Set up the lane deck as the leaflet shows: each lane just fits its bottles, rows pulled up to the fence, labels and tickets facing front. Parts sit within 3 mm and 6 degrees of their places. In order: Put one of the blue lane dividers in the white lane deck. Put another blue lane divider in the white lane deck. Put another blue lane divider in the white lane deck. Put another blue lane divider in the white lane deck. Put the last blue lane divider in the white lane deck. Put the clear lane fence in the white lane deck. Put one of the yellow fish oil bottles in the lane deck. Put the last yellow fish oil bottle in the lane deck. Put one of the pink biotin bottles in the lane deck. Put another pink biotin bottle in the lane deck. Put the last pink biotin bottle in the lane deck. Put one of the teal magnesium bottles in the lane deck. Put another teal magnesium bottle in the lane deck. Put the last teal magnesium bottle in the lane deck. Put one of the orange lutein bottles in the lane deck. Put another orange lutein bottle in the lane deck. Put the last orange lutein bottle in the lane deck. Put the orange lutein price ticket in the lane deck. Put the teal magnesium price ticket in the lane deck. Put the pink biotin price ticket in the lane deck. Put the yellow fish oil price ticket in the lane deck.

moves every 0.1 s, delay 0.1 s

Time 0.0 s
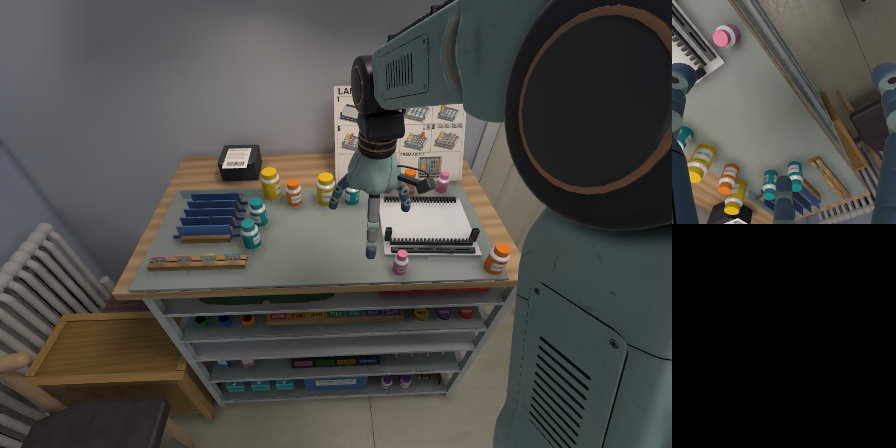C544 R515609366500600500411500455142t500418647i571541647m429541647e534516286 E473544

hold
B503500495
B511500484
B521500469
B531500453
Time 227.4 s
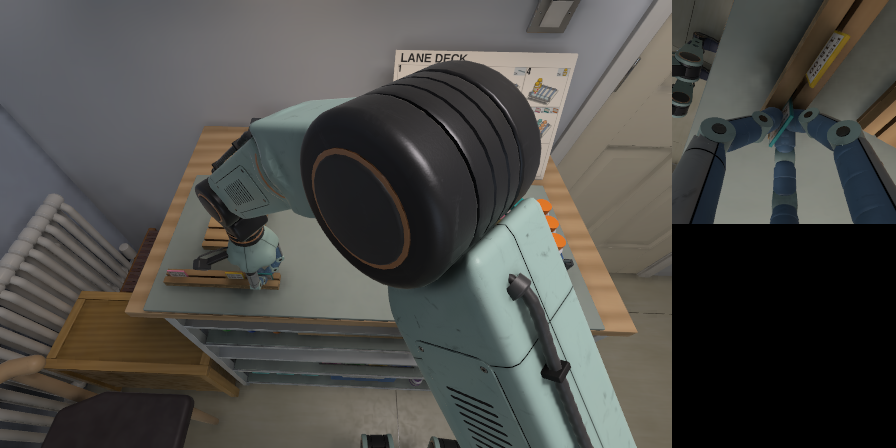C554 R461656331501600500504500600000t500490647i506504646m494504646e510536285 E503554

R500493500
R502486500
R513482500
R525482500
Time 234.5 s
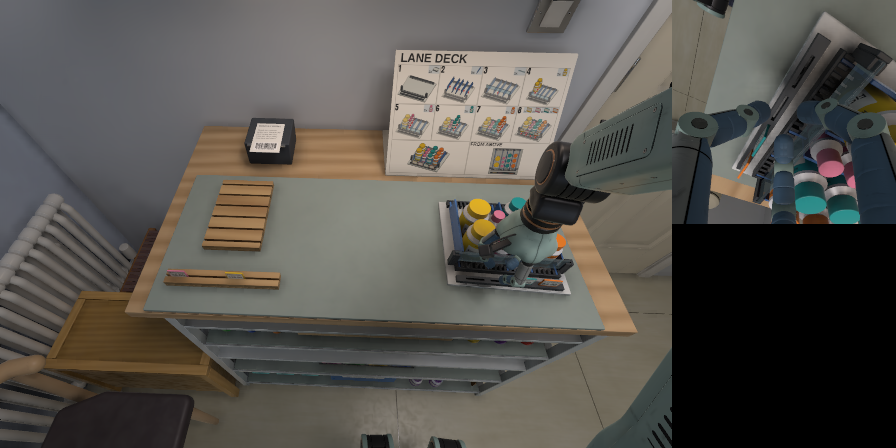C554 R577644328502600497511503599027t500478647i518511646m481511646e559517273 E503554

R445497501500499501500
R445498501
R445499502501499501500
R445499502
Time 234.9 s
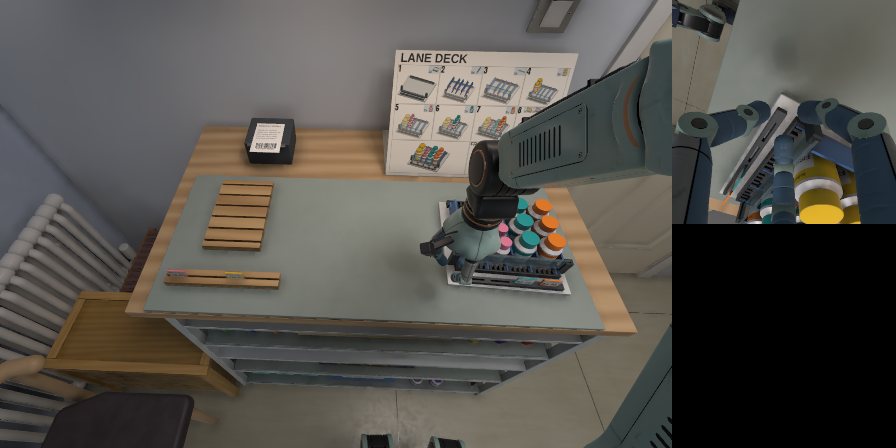C554 R553643328502600497510503599027t500478647i519511646m481511646e552516271 E503554

R445500502
R445500502500499502500
R445500501
R445500501
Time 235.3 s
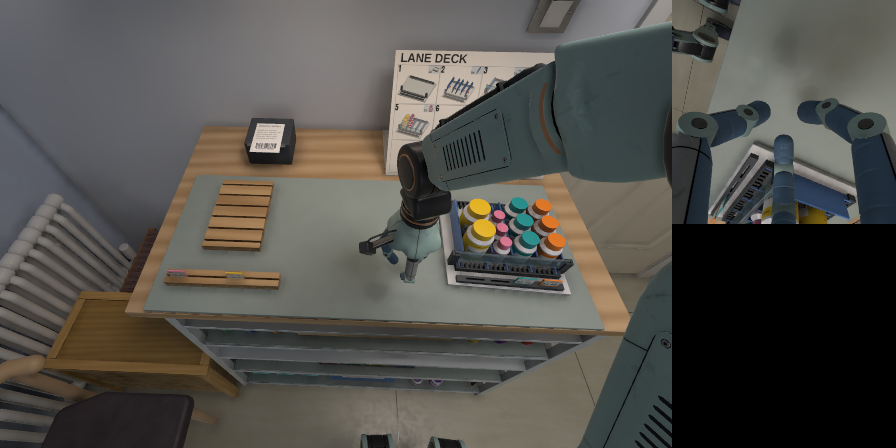C554 R529643329502600498509502600027t500478647i519511646m481511646e544517272 E503554

R444501502501500501500
R444501502501499501500
R445500502
R445500502
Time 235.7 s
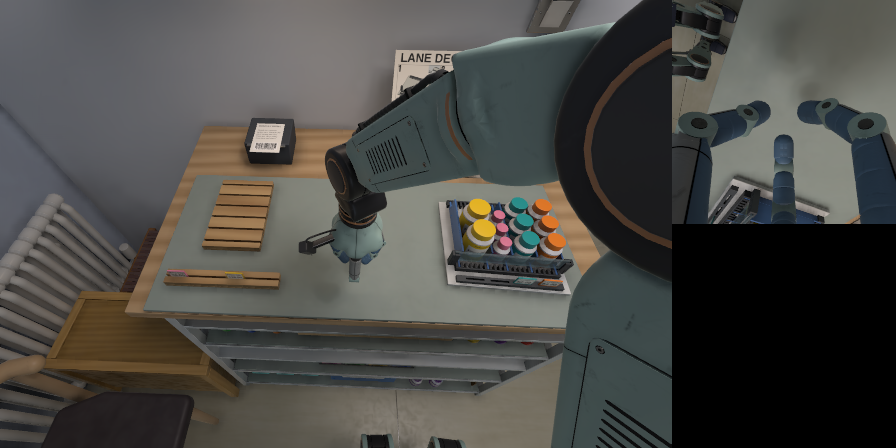C554 R505643330501600499508501600027t500478647i519511646m481511646e535520275 E503554

R445501502
R445501502501499501500
R444500502
R444500501
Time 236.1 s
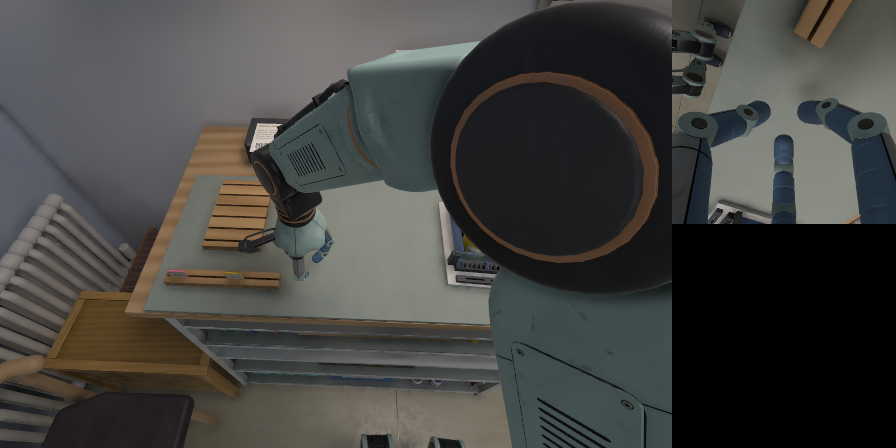C554 R481643331501600499507501600027t500478647i519511646m481511646e524525279 E503554

R446501501500499501500
R445501502
R445502502501499501500
R445503502
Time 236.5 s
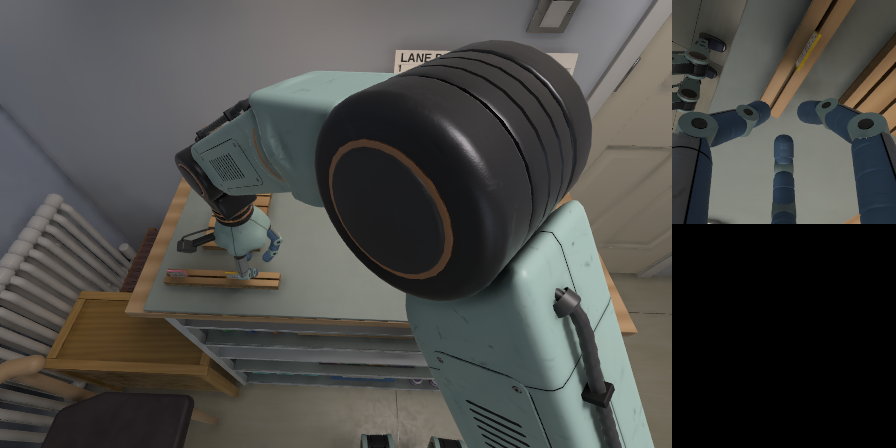C554 R457643331501600499506501600027t500478647i519511646m481511646e510533282 E503554

R446504502
R446506501
R449507501500499501500
R456507501
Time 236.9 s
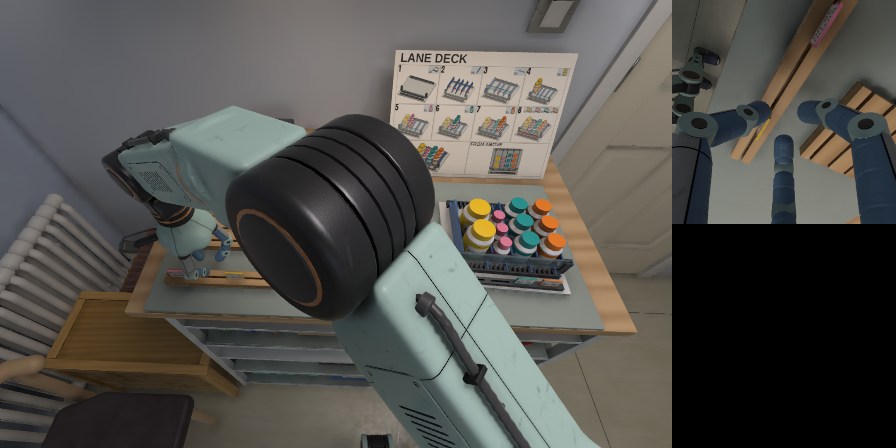C554 R433645332501600500505500600027t500478647i519511646m481511646e496546284 E503554

R465508501
R478508501
R488507501
R495504500
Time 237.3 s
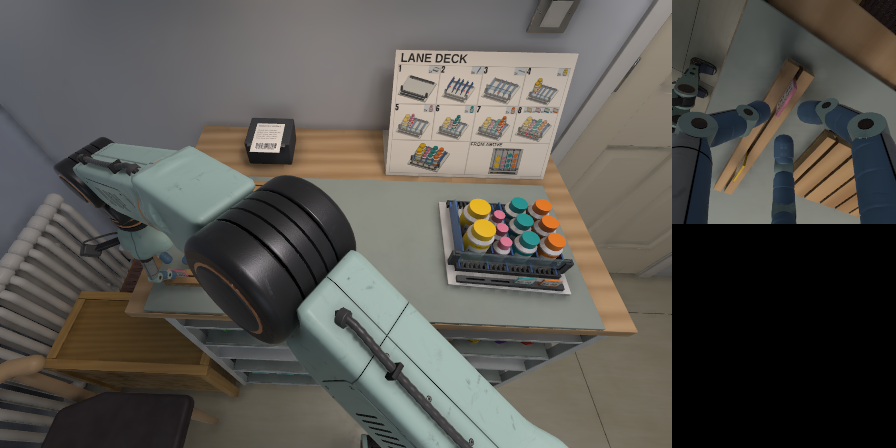C554 R418648332501600499504500600027t500478647i519511646m481511646e486560285 E503554

hold
hold
hold
R500507501
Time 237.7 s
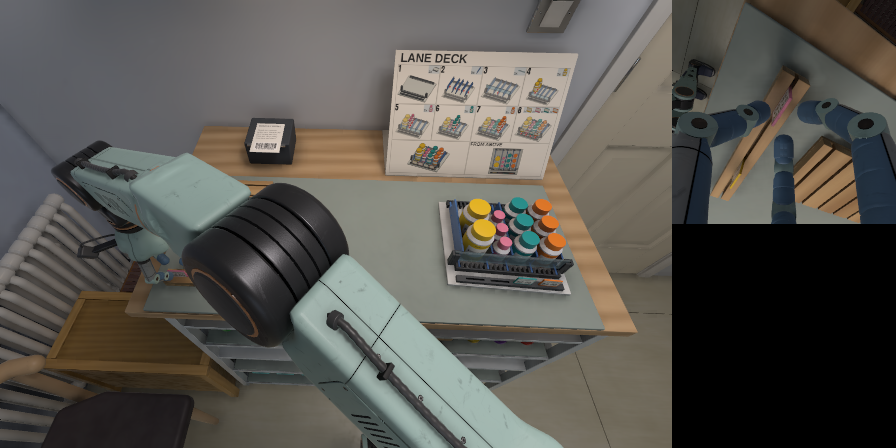C554 R416649332500600500504500600027t500478647i519511646m481511646e485562285 E503554

R500514501
R500517501
R500514500
R500508500
